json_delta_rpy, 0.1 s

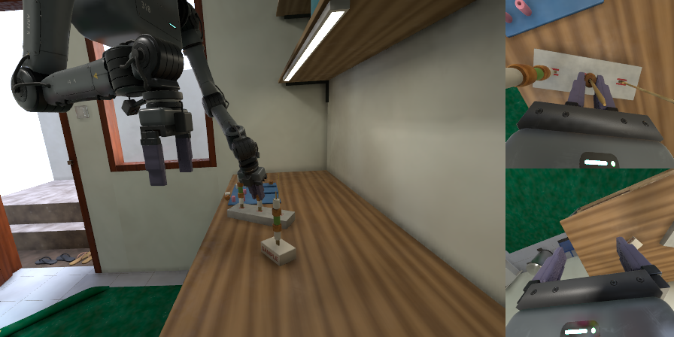R 239 -290 298, 0 0 -100, 0 100 0, 94. L 325 141 100, 13 35 -93, 94 -34 0, 21. Base. Camera 488 -696 394, -20 96 -21, 98 20 -6

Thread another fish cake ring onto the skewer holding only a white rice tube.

{"left": {"grip": 0.38}}
